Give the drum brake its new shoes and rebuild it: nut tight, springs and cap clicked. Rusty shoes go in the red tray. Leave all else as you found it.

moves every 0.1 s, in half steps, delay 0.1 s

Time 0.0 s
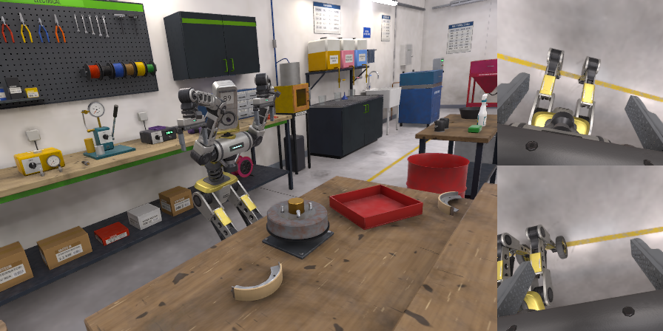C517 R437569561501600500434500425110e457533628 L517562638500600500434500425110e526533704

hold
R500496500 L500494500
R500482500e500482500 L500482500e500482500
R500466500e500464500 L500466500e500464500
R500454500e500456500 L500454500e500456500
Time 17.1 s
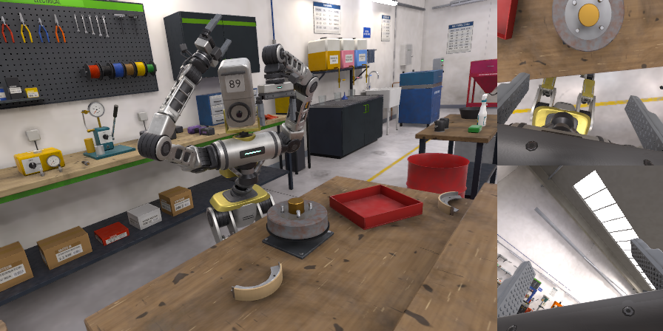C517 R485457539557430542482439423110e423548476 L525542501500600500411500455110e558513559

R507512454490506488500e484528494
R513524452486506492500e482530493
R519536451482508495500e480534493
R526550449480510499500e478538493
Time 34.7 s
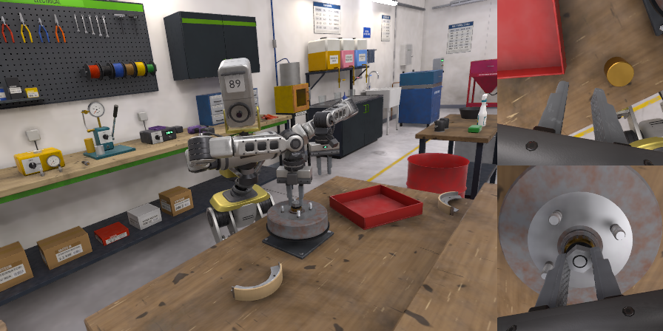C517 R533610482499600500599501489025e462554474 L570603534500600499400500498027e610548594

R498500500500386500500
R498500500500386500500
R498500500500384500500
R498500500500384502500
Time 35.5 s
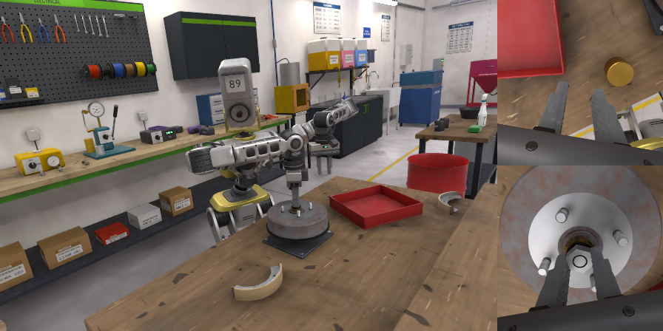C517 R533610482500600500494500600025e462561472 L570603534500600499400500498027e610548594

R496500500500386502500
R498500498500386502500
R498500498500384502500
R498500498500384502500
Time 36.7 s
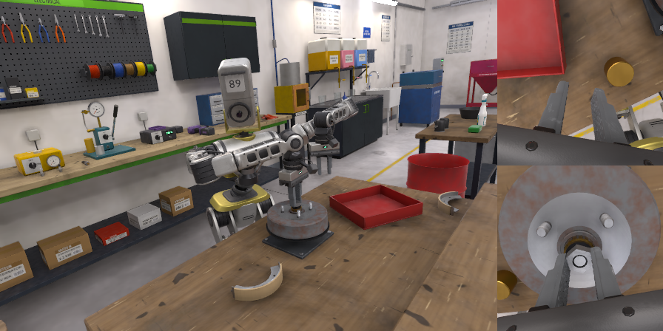C517 R533610482500600501455500411025e463568471 L569603534500600499400500498027e610548594

R500500498498392500500
R500500498498432500500
R500500498500472500500
hold
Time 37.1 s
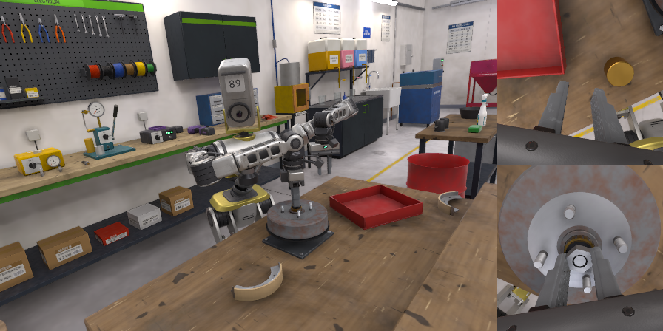C517 R533610482500600500506501400025e463569471 L570603534500600499400500498027e610548594

hold
R500500498498500500511
hold
hold
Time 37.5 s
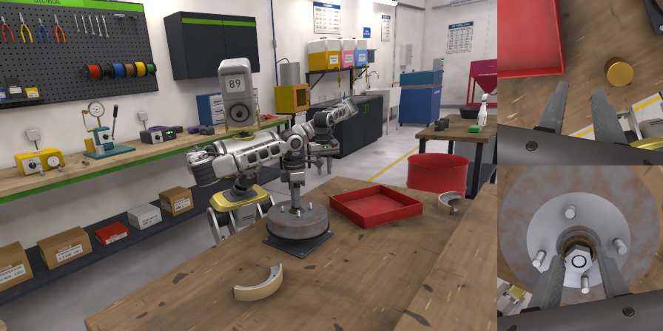C517 R533610481500600500507500400036e463569471 L570603534500600499400500498027e610548594

hold
R500500502500508500500
R500500502500550500500
R500500500500592500500e500486502
R500500500500610500500
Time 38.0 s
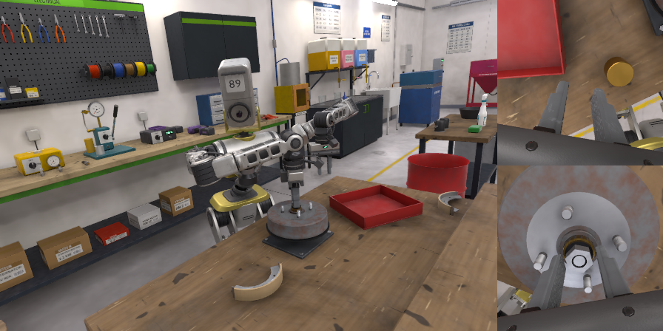C517 R533610482499600500482500402036e463568471 L570603534500600499400500498027e610548594

R500500500500616498500
R500498500500616498500
R500500500500614500500
R500500500500616500500
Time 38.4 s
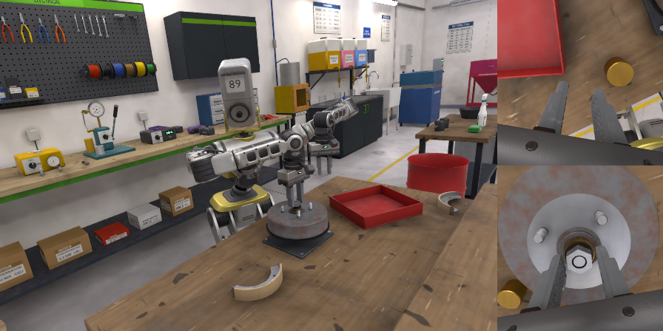C517 R533609482500600500413499450036e463566471 L570603534500600499400500498027e610548594

R500500500500616500500
R500500500500614498500
R500500500500614498500e496484502
R500500500500616500500
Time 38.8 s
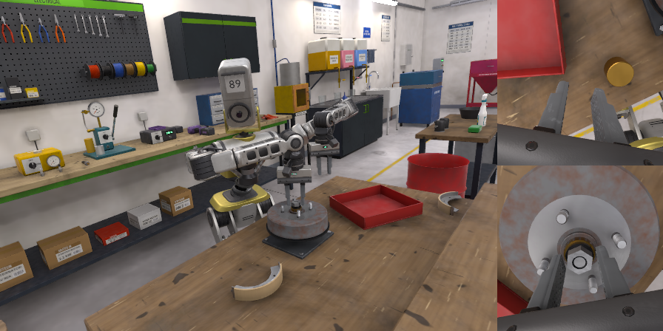C517 R533610482500600500406500534036e462564471 L570603534500600499400500498027e610548594

R500500500500616500500
R500500500500614500500
R500500500500614498500
R500500500500616500500
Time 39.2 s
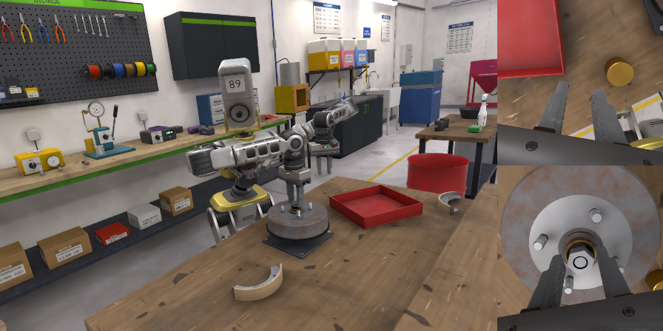C517 R533610482499600500466500594036e462561472 L570603534500600499400500498027e610548594

R500500500500616500500
R502500500500614500500
R500500500500614500500e496482504
R500500500500616500500
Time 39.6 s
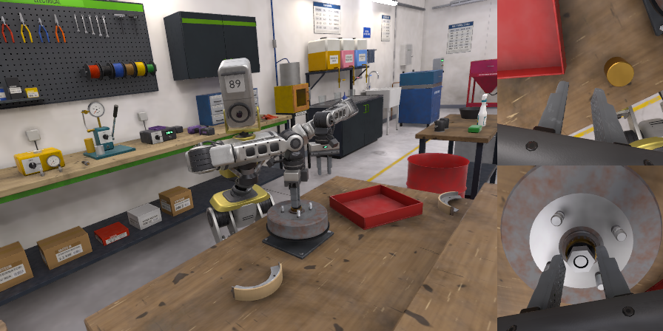C517 R533610482499600500550500587036e462558472 L570603534500600499400500498027e610548594

R500500500498616500500
R500500502500614500500
R500500502500614500500
R500500500500616500500
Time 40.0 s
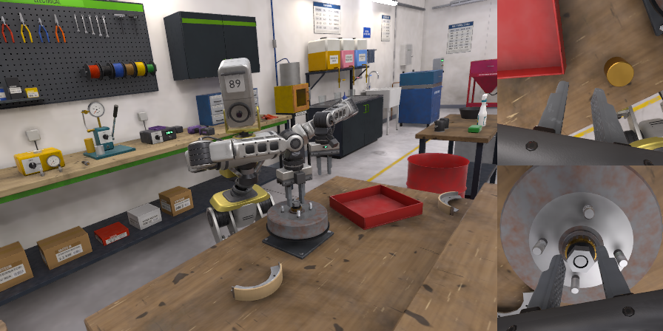C517 R533610482500600500598500518036e462555473 L570603534500600499400500498027e610548594

R500500500500608500500e498478508
R500500500500570500500
R500500500500528500464
hold
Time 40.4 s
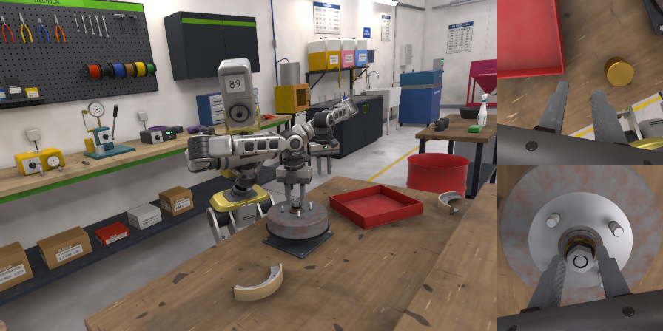C517 R533610482499600500590501456036e462552475 L570603534500600499400500498027e610548594

hold
hold
R498500500500492500500
R498498500500452500500
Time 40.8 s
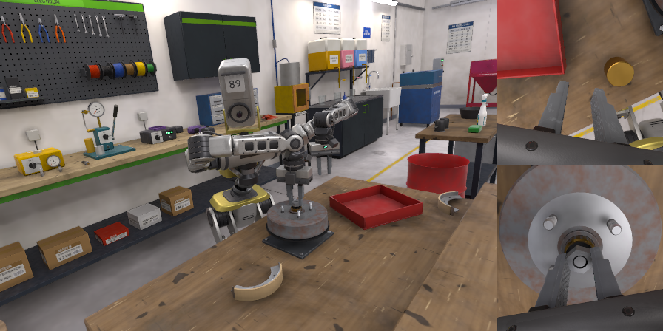C517 R533610482500600500589500455025e462552474 L570603534500600499400500498027e610548594

R498498500500408500500
R498498500500388500500
R498498500500384500500
R498498500500384500500
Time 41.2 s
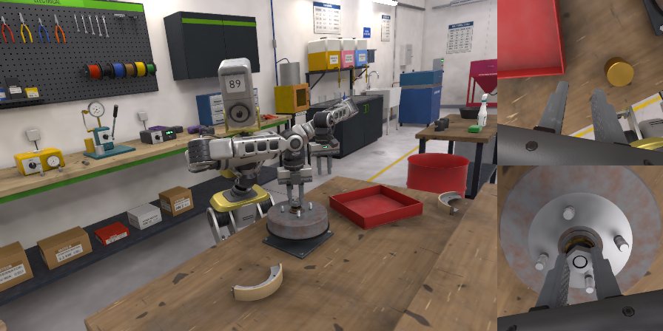C517 R533610482500600500598500520025e462556473 L570603534500600499400500498027e610548594

R498498500500384500500
R498496500500384500500
R498496500500382500500
R498496500500382500500
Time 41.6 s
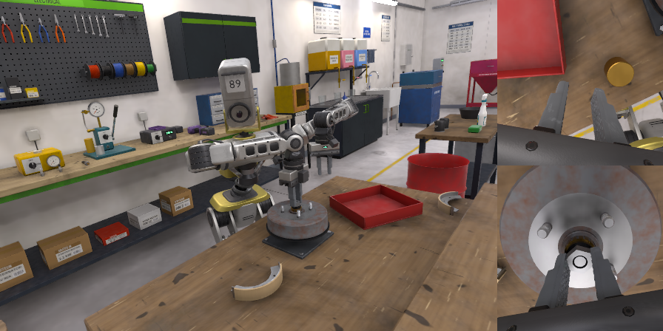C517 R533610482500600500548500588025e462560472 L570603534500600499400500498027e610548594

R498496500500384500500
R498496500500384500500
R498496500500384502500e502504500
R498494498500384502500
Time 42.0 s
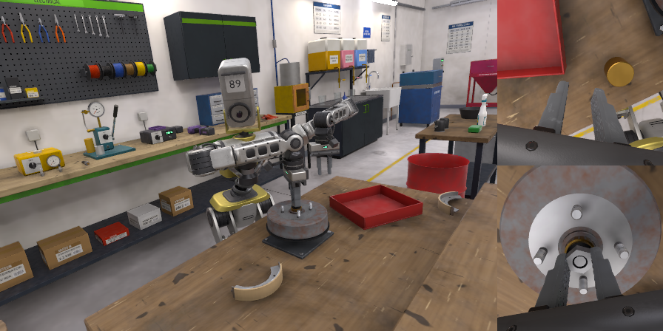C517 R533610482500600500463500593025e462562472 L570603534500600499400500498027e610548594

R498494498500382500500
R498494498500384500500
R498494498500386500500
R498494498500384500500
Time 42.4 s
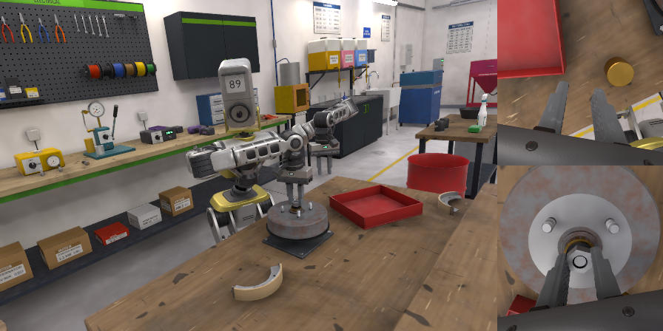C517 R533610482500600500405500531025e463565471 L570603534500600499400500498027e610548594

R498494498500384500500
R498494498498384500500
R498492498498384500500
R498492498500386500500
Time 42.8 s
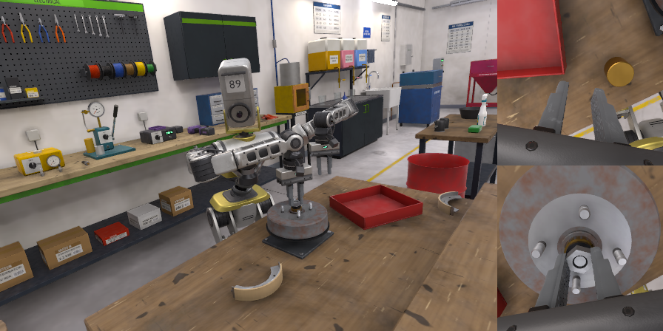C517 R533610482500600500415500447025e463567471 L570603534500600499400500498027e610548594

R498492498500386500500
R500492498498384500500
R500492498498392500500
R498492498500432500500
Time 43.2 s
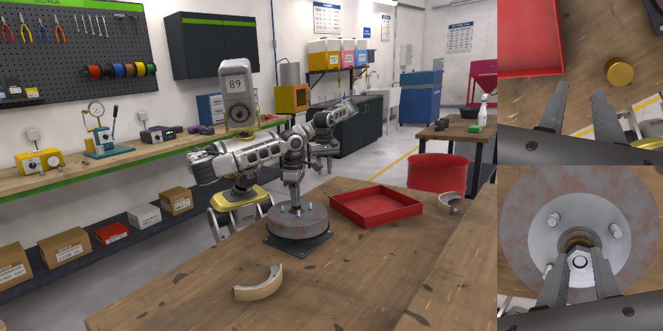C517 R533609482500600500485500401025e463569471 L570603534500600499400500498027e610548594

R498492498500472500500
hold
hold
R500500500500500500500
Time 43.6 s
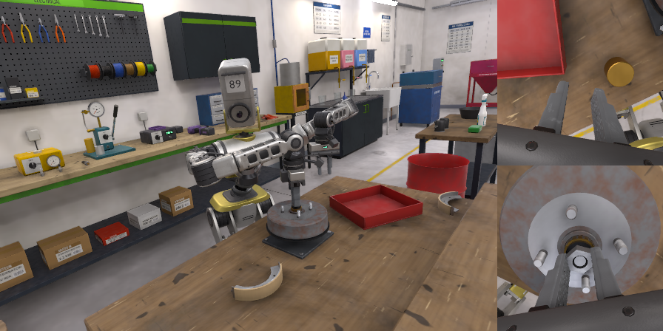C517 R533609482500600500507500400025e464569471 L570603534500600499400500498027e610548594

hold
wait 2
R498500500500500500511
hold
R500500500500504500500
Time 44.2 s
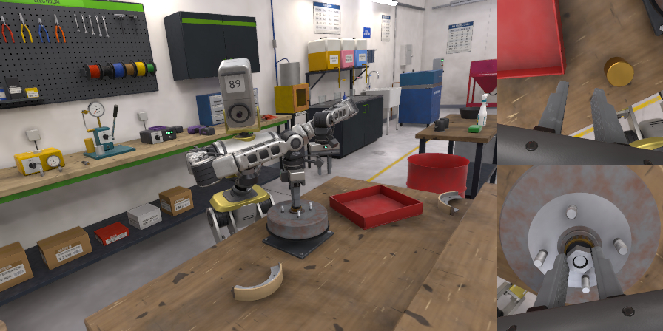C517 R533609482500600500508500400036e463569471 L569603534500600499400500498027e610548594

R502496500500542500500
R500494500498586500500
R500496500498608500500
R500498500500614500500
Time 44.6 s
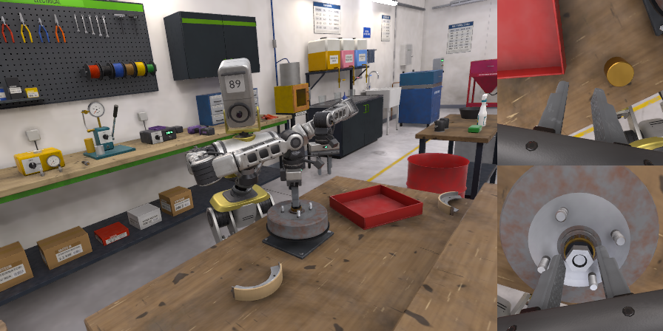C517 R533609482499600499466499406036e463568471 L570603534500600499400500498027e610548594

R500500500502616500500
R500500500500616500500
R500500500500616500500
R500500500500614498500
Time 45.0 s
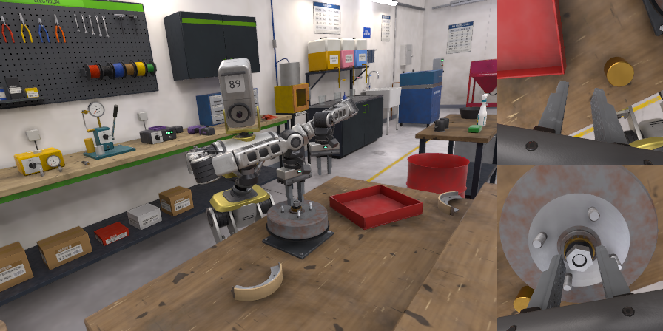C517 R533609482499600500406499466036e463567471 L570603534500600499400500498027e610548594

R500500498500614498500
R500502500500616500500e498484502
R500502500500616500500
R500500500500614500500
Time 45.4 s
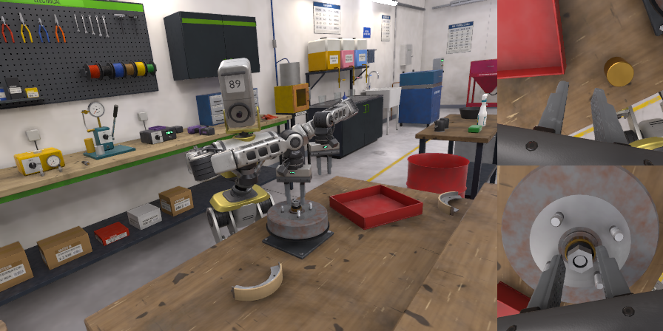C517 R533609482499600500414499550036e463564471 L570603534500600499400500498027e610548594

R500500500500614500500
R500500500500616500500
R500500502500616500500
R500500500500616500500
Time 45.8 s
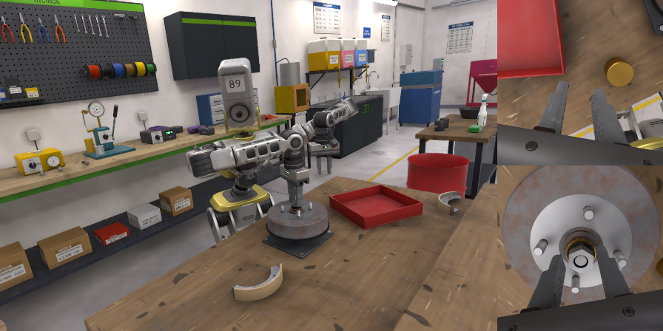C517 R533609482499600500483500599036e462562471 L570603534500600499400500498027e610548594

R500502500500614500500
R500502500500614500500
R500500500498616500500e498478506
R500500500498616500500
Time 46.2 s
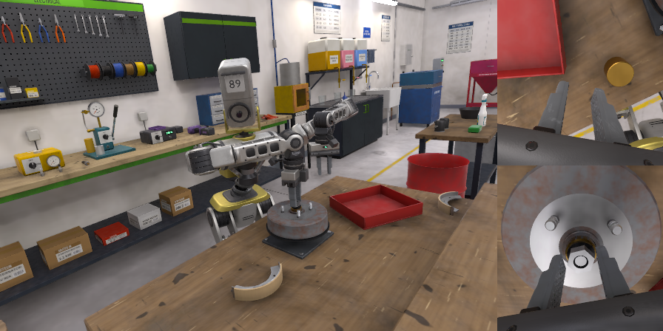C517 R533609482499600500564500577036e462559472 L570603534500600499400500498027e610548594

R500500502500614500500
R500500500500614500500
R500500500500616500500
R500502500500612500500
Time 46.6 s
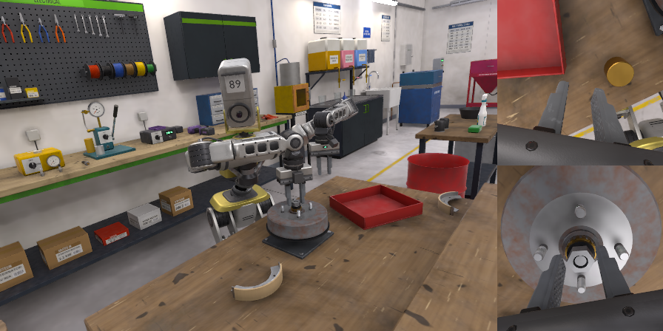C517 R533609482499600500600501500036e462556473 L570603534500600499400500498027e610548594

R500500500500578500500
R500500500500534500464
R500500500
hold
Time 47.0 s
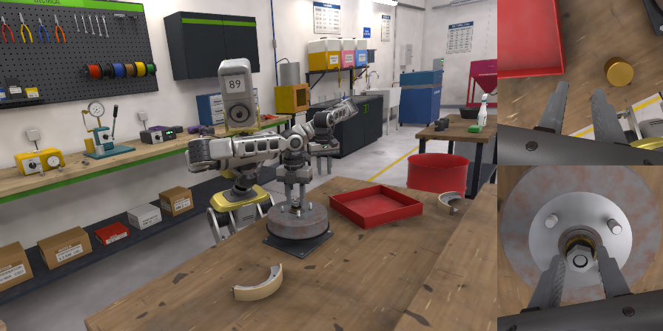C517 R533609482499600500589501455026e462554474 L570603534500600499400500498027e610548594

R500500500500500500500
R500500500500498500500
R500500500500462500500
R500500500500414500500
